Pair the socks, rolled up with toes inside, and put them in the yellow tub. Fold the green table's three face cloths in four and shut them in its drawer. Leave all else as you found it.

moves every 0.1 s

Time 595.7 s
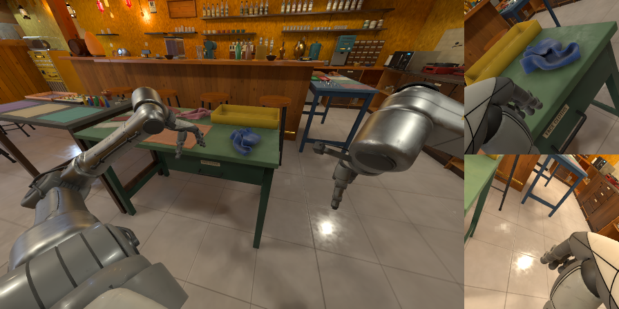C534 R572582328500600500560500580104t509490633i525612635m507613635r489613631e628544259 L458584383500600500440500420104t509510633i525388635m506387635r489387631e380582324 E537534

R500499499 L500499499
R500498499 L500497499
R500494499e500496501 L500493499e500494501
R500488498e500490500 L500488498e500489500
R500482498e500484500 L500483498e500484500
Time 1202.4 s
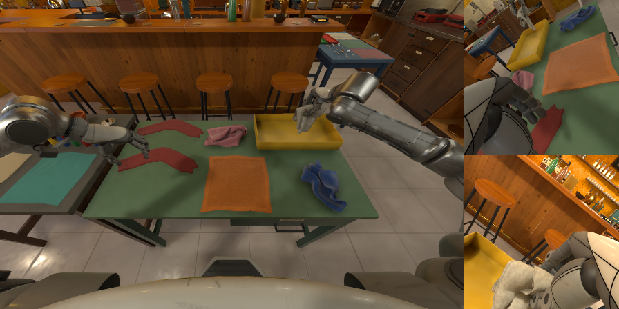C551 R584601396499598521494479598015t517542635i525568636m506578634r488568631e635573288 L413605333500600500413500450069t512492634i525406635m507407635r489406631e342557247 E500550

Rt502518493 B517469501
Rt502518493 B514477500
Rt502518493 B509484500
R499503504499500500500t502518493
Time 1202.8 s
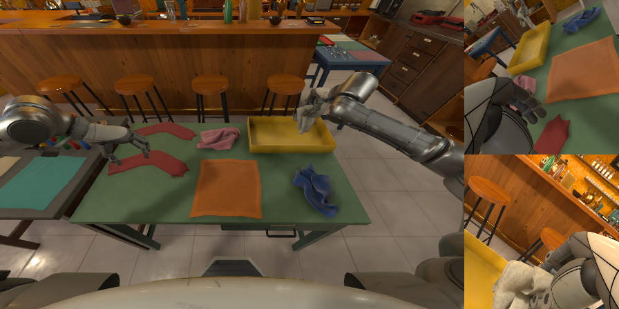C550 R584601397499598521494479598015t517542635i525568636m506578634r488568631e636574290 L413604334499600500413500450069t512492634i525406635m507407635r489406631e343557250 E500550

R497500501t502518493
Rt502518493
Rt502518493
Rt502518493
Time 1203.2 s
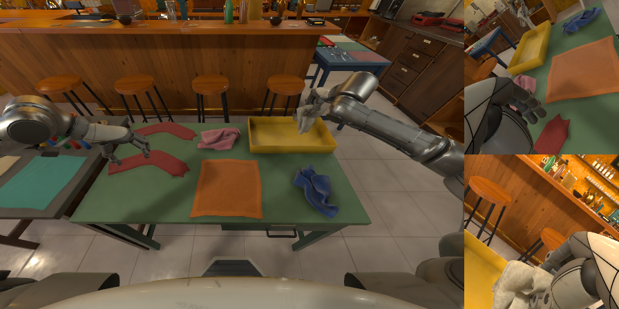C550 R584601397499598521494479598015t517542635i525568636m506578634r488568631e638573292 L414604334500600501413500450069t512492634i525406635m507407635r489406631e345557251 E500550

Rt502518493
Rt502518493
Rt502518493
Rt502518493
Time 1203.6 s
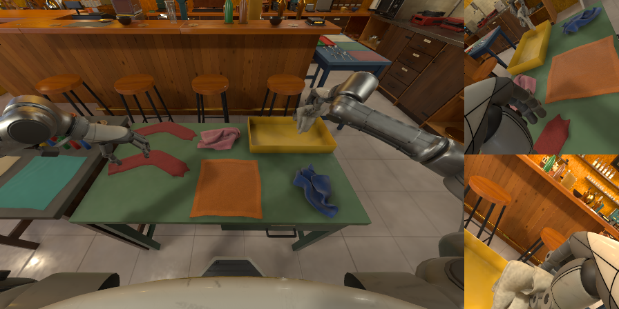C550 R584601397499598521494479598015t517542635i525568636m506578634r488568631e638573291 L414604334500600500413500450069t512492634i525406635m507407635r489406631e345558251 E500550

Rt502518493
Rt502518493
Rt502518493
Rt502518493
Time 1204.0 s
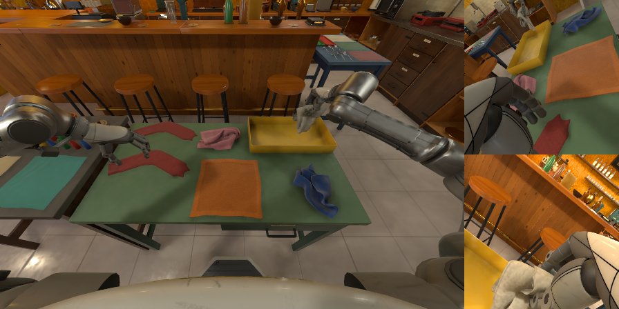C550 R584601397499598521494479598015t517542635i525568636m506578634r488568631e637573291 L414604334500600500413500450069t512492634i525406635m507407635r489406631e344558251 E500550

Rt502518493
Rt502518493
Rt502518493
Rt502518493
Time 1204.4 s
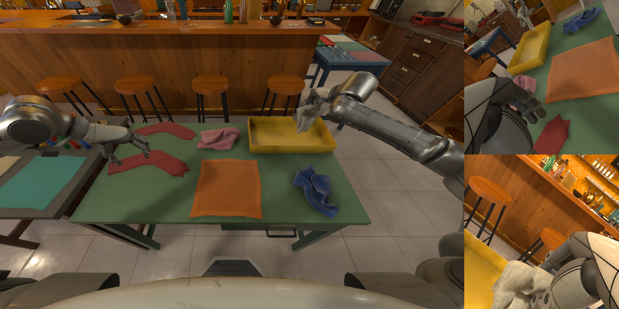C550 R584601397499598521494479598015t517542635i525568636m506578634r488568631e637573291 L414604334500600500413500450069t512492634i525406635m507407635r489406631e344557251 E500550

Rt502518493
Rt502518493
Rt502518493
Rt502518493
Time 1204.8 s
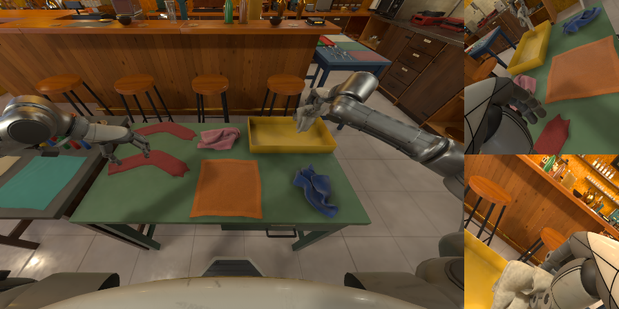C550 R584601397499598521494479598015t517542635i525568636m506578634r488568631e637573291 L414604334500600500413500450069t512492634i525406635m507407635r489406631e344557251 E500550

Rt502518493
Rt502518493
Rt502518493
R500502502t502518493
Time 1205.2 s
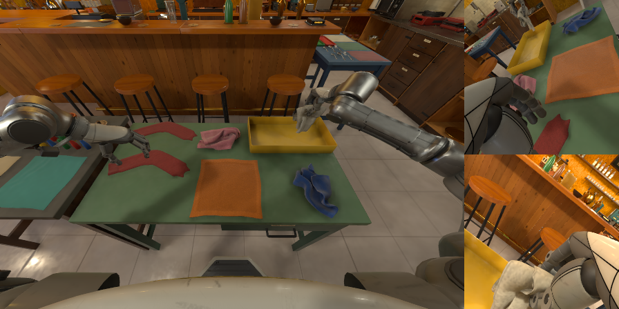C550 R584601397499598521494479598015t517542635i525568636m506578634r488568631e637573291 L414604334500600500413500450069t512492634i525406635m507407635r489406631e344557251 E500550

R501503504t502518493
R503505507t502518493
R505508509t502518493
R506511511t502518493
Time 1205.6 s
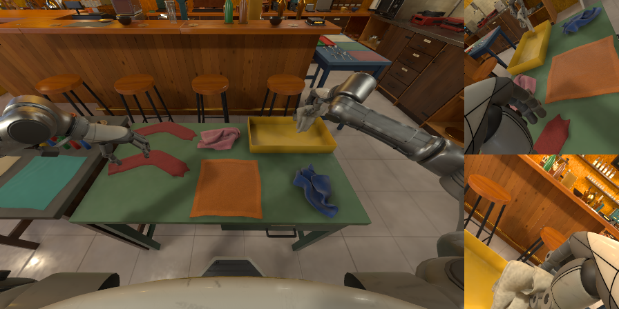C550 R585603400499598521494479598015t517542635i525568636m506578634r488568631e637574292 L414604334500600500413500450069t512492634i525406635m507407635r489406631e344557251 E500550

R507513513t502518493
R507514513t502518493
R506515511t502518493
R507516509t502518493
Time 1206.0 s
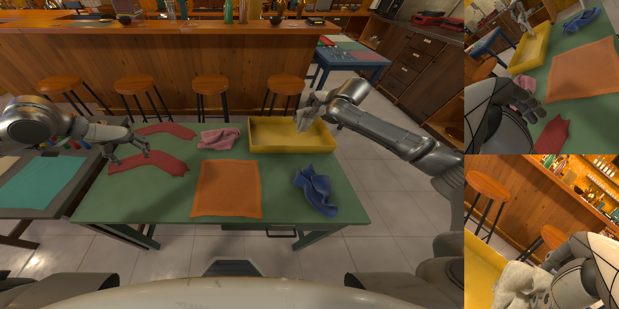C550 R588609404499598521494479598015t517542635i525568636m506578634r488568631e635577293 L414604334500600500413500450069t512492634i525406635m507407635r489406631e344557251 E500550

R506517507t502518493
R506517505t502518493
R505518503t502518493
R505518501t502518493
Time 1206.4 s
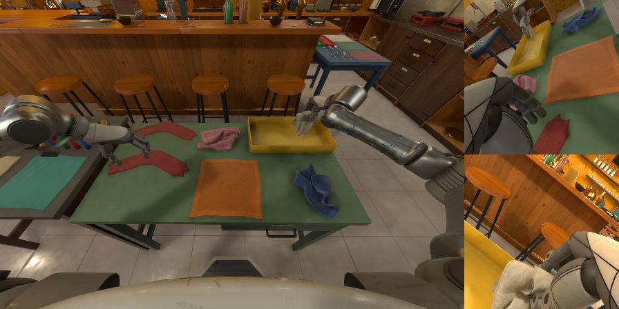C550 R590615406499598521494479598015t517542635i525568636m506578634r488568631e634580293 L414604334500600500413500450069t512492634i525406635m507407635r489406631e344557251 E500550

R505519499t502518493
R505520499t502518493
R504520498t502518493
R502520497499500500500t502518493
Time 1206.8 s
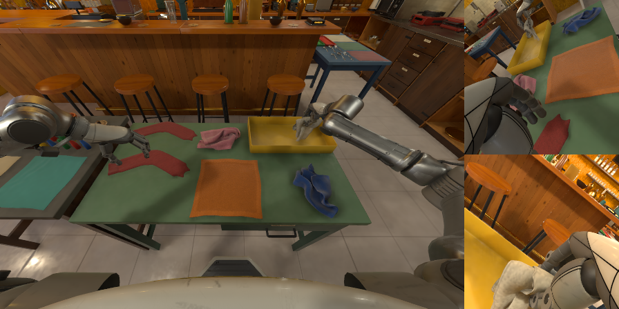C550 R592623405499598521494479598015t517542635i525568636m506578634r488568631e634584291 L414604334500600500413500450069t512492634i525406635m507407635r489406631e344557251 E500550

R501518496t502518493
R501517493499500500500t502518493
R501517489499500500500t502518493
R500517486498500500500t502518493
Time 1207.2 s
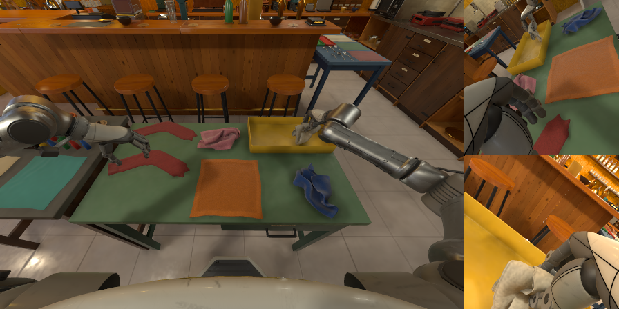C550 R593630401499598520494480598015t517542635i525568636m506578634r488568631e634587288 L414604334500600500413500450069t512492634i525406635m507407635r489406631e344557251 E500550

R500516485t502518493
R500514487498500500500t502518493
R500513491497500500500t502518493
R500510497495500500500t502518493e501495503
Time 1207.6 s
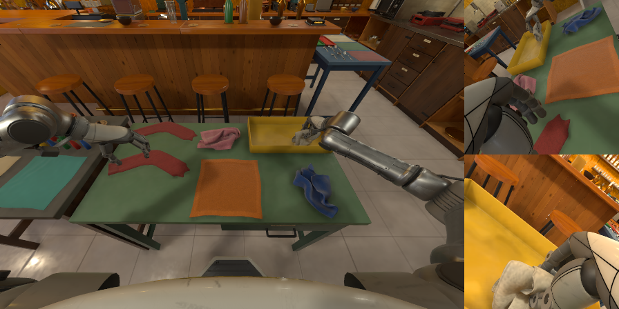C550 R593635396499599516494483598015t517542635i525568636m506578634r488568631e636589284 L414604334500600500413500450069t512492634i525406635m507407635r489406631e344558251 E500550

R500509502490500500500t502518493e498488513
R500506505487500499500t502518493e494485521
R499505507486500499500t502518493e491485524
R499504509486500499500t502518493
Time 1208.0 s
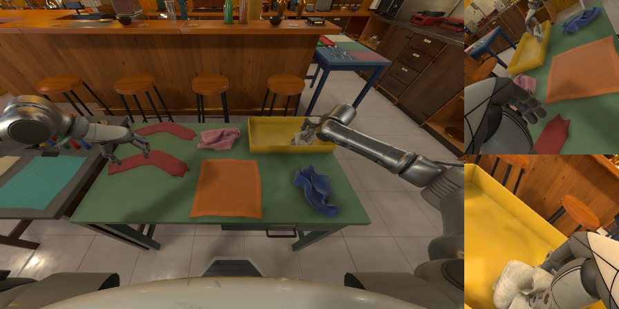C550 R593638397500600499494501600015t517542635i525568636m506578634r488568631e634584291 L414604334500600500413500450069t512492634i525406635m507407635r489406631e345558251 E500550

R500504510485500499500t502518493
R500505510485500499500t502518493
R500506510486500499500t502518493
R500507511486500498500t502518493
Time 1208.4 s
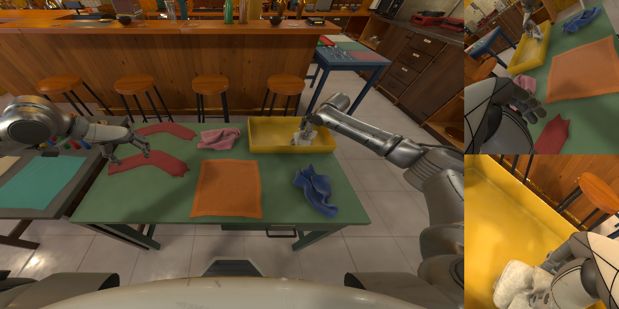C550 R593640400501598479494521597015t517542635i525568636m506578634r488568631e627580302 L414604334500600500413500450069t512492634i525406635m507407635r489406631e345557251 E500550

R500507512486500499500t502518493
R499509512486500499500t502518493
R500510513486500499500t502518493
R499510514487500498500t502518493
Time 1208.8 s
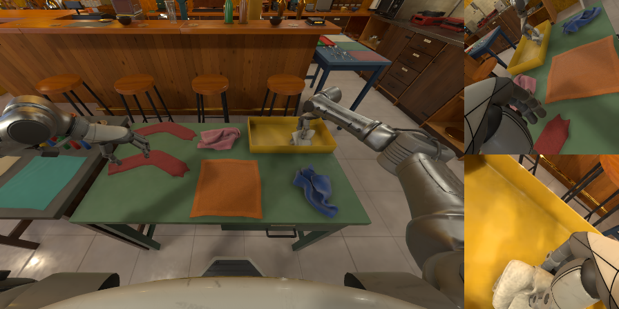C550 R593643404502591459494541591015t517542635i525568636m506578634r488568631e615578314 L414604334500600501413500450069t512492634i525406635m507407635r489406631e344557250 E500550

R499510513489500498500t502518493
R500509511491500499500t502518493
R501507508493500499500t502518493
R500505506495500499500t502518493
